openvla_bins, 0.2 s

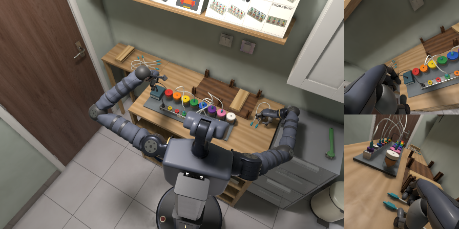R 602 52 1547, -27 61 75, -79 -58 19, 11, tips 17 29 106, 18 65 108, 6 43 74, -10 40 66, -22 39 59. L -94 -164 1291, 2 58 82, -25 79 -56, 15, tips 17 -26 106, 17 -68 108, 7 -44 74, -10 -41 66, -21 -39 60. Base. Camera 2204, -3 -58 -81

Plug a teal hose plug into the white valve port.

122 136 138 130 129 128 28 128 128 128 128 128 128 128 128 128 128 128 128 128 128 128 128 128 128 128 128 128 40 128 128 128 128 128 128 128 128 128 128 128 128 128 128 128 128 128 128
